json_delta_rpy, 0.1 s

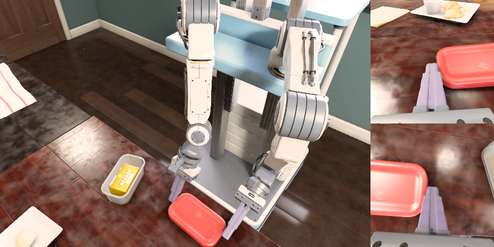R 727 85 24, 42 -6 -90, 0 -100 6, 0. L 713 275 17, 91 -2 -42, 0 -100 5, 0. Camera 1041 406 766, -55 -47 -69, -64 77 -1

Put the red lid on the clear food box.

{"right": {"position": {"x": -0.2, "y": 0.5, "z": 10.8}}, "left": {"position": {"x": 0.1, "y": -1.0, "z": 11.9}}}
